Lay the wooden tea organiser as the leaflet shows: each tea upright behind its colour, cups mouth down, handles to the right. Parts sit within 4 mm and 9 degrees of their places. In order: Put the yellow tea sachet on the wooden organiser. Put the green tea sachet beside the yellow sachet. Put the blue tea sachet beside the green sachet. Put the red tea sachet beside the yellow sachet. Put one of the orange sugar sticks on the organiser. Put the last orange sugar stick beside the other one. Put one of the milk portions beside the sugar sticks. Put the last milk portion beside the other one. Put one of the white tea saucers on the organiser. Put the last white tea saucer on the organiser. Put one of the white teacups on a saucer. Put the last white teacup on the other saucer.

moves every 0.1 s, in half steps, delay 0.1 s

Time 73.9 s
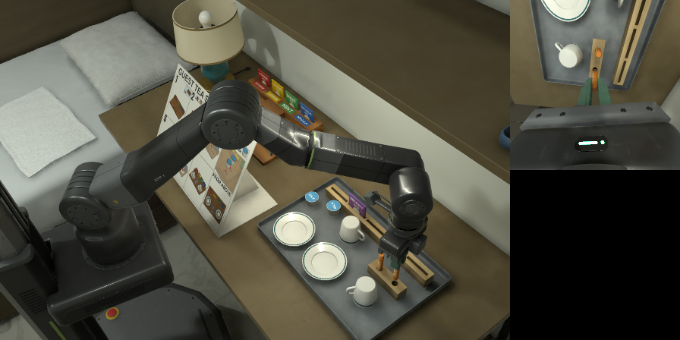C546 R554746414500600500569500572011e470652440

R471420564
R463442582500498500500
R458468596
R455490601
R454506603
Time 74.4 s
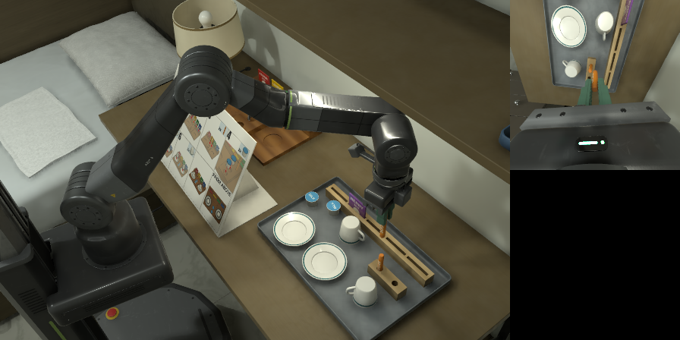C546 R545730434500600500569500573011e458639451

R454510603
R454512603
R454512603500498500500
R454512603
R456512604
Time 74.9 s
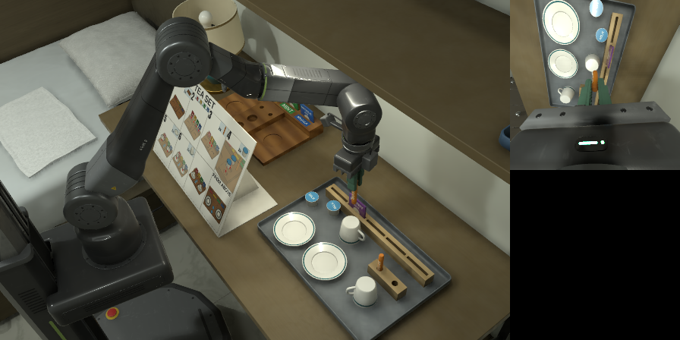C546 R533734462500600499568501573011e450633463

R457512602
R455512601503498499500
R454512603
R454514603
R455514601
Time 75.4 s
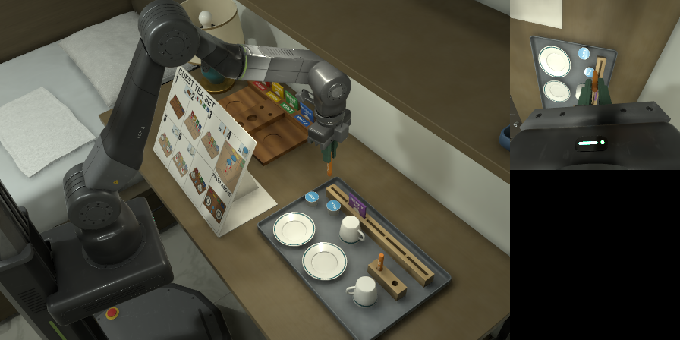C546 R523737487500600500567500574011e444631473

R455512601500498500500
R455512601
R455512601
R455514601
R457514602
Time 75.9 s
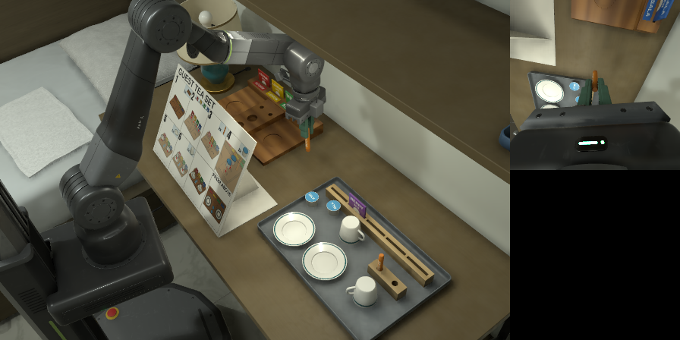C546 R511741514500600499567500575011e438631486

R457512602502498501500
R456512599
R456512599
R455512601
R455514601
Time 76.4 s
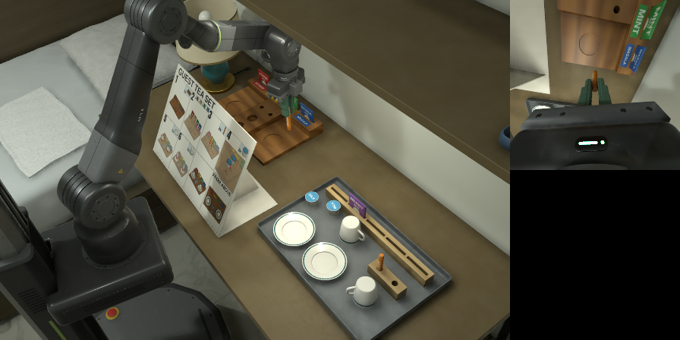C546 R499745542500600500566500575011e434636500

R457512597501498498500
R460510588
R466510573
R476512551
R485514531
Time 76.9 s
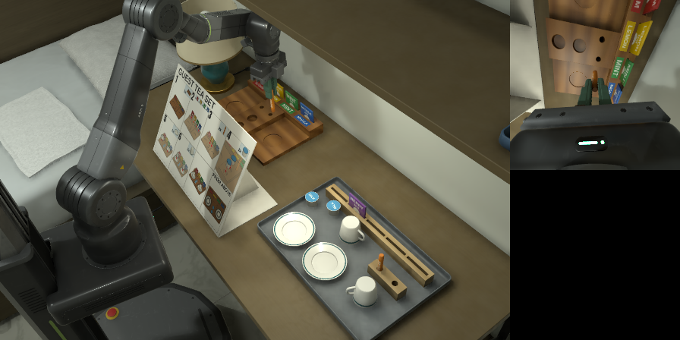C546 R487749569501600499565500576011e429644514

R492516514
R497518505
R497514501
R498506499
R499500497
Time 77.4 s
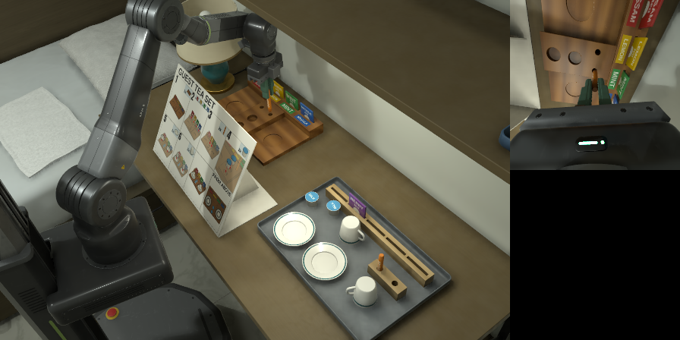C546 R486753572500600500566500576011e429646517

hold
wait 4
R500498496
hold
R500498496
hold
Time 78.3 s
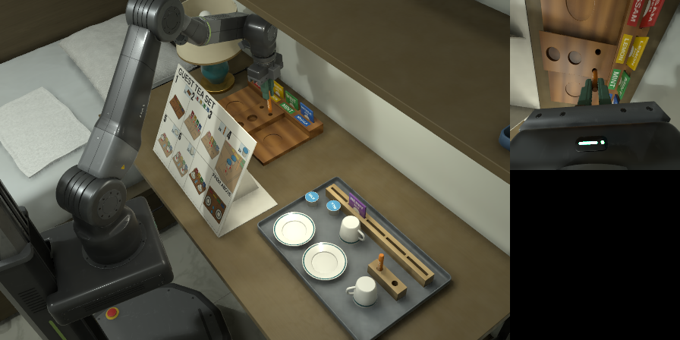C546 R486754572500600500565500576011e429646517

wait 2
R497502496
R497508498499500502500
R498510499
R499510497
R499508497
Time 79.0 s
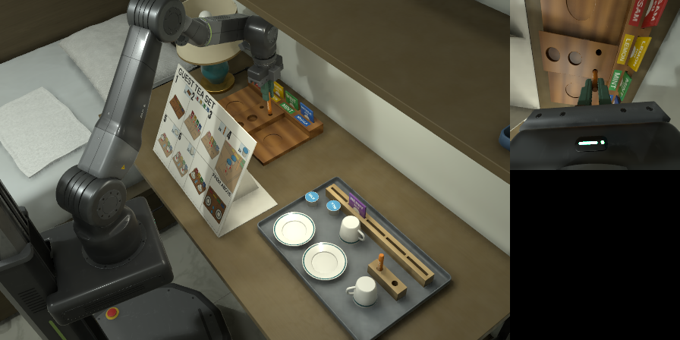C546 R486756572500600499565501576011e430647517

R499508497
R499508497
R499510497
R499508497
R498508499
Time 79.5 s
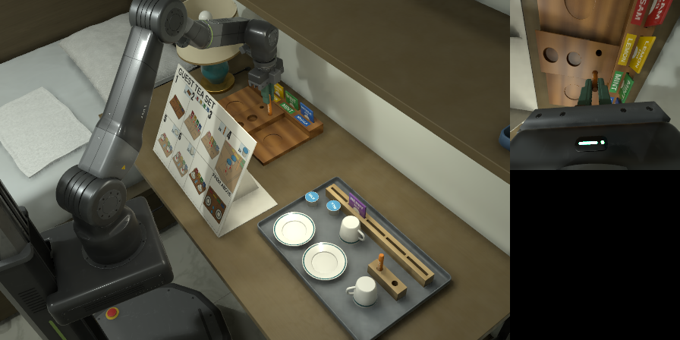C546 R486759572500600499565501576011e431649518

R498508499
R499508497
R499508497
R499510497
R499510497
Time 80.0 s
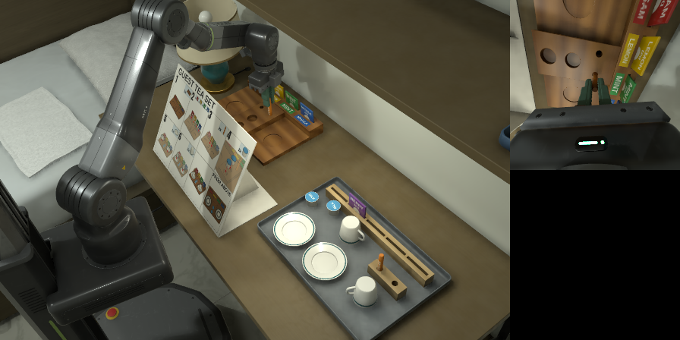C546 R486761572500600499565501576011e431650519

R499508497500500500513
hold
hold
hold
hold
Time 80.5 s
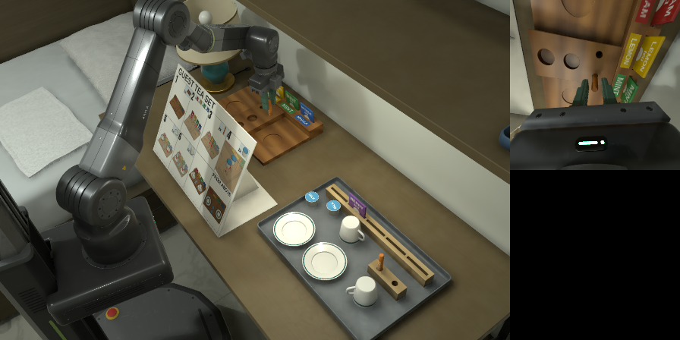C546 R486763572500600499565501576024e431651520

hold
hold
hold
R499476497
R499452497501500498506
R497432496
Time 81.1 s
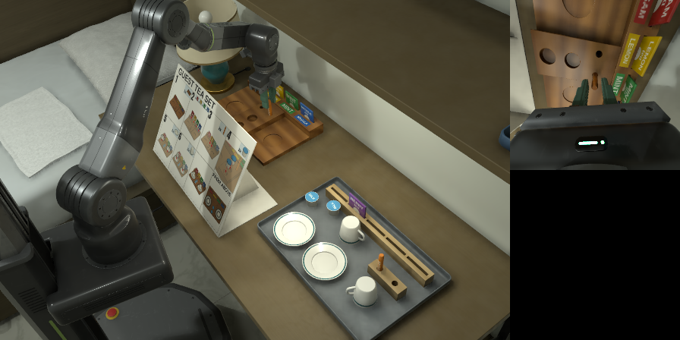C546 R486760572500600499565501576024e431650519

R499426493
R511438472500498500500
R521458445
R532476419499498502500
R537490401499496502500
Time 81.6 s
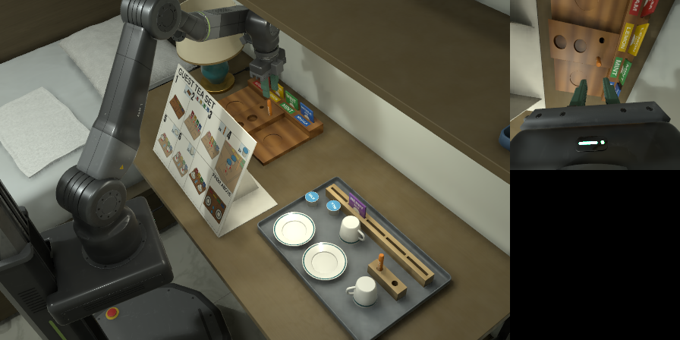C546 R489745564500600500565500576030e429641511

R541496394500496500500
R541494394501496498500
R541494394500496500500
R541496394500496500500
R542496393498496499500
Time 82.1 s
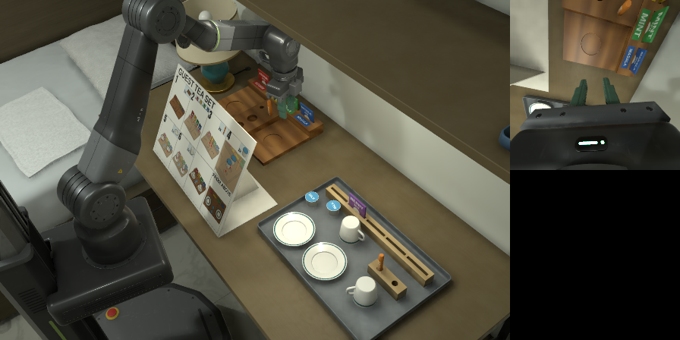C546 R502744533500600500561500579030e435634495

R542494393498496499500
R541496394500494500500
R541496394500494500500
R541496394498496499500
R542496397498496499500
